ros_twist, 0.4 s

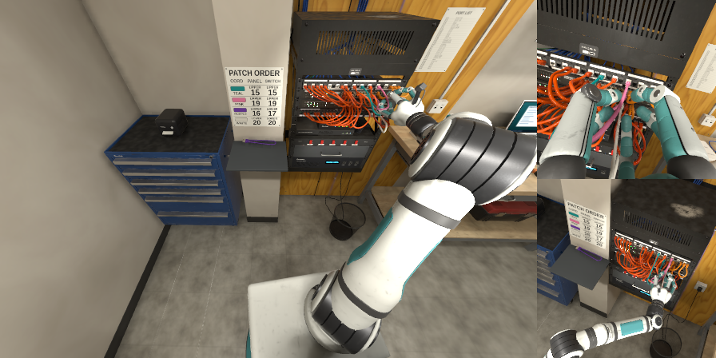R 669 -427 1321, 100 -6 6, -1 -76 -65, 34, tips 0 -25 146, 23 -8 146, 14 20 147, -15 20 146, -27 -10 146. Base. Camera 21 173 1622, 68 -10 -73, -15 -99 0

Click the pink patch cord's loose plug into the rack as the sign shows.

twist: {linear: {x: -0.065, y: 0.005, z: -0.002}, angular: {x: -0.48, y: 0.02, z: -0.03}}
gripper: {position: 0.033}
thumb: {thumb_x: 0.000, thumb_y: 0.003, thumb_z: 0.000}
index: {index_x: 0.000, index_y: 0.000, index_z: 0.000}
middle: {middle_x: 0.000, middle_y: 0.000, middle_z: 0.000}
ring: {ring_x: 0.000, ring_y: 0.000, ring_z: 0.000}
little: {little_x: 0.004, little_y: 0.003, little_z: 0.002}
cmd_vel: {linear: {x: 0.000, y: 0.000}, angular: {z: 0.000}}
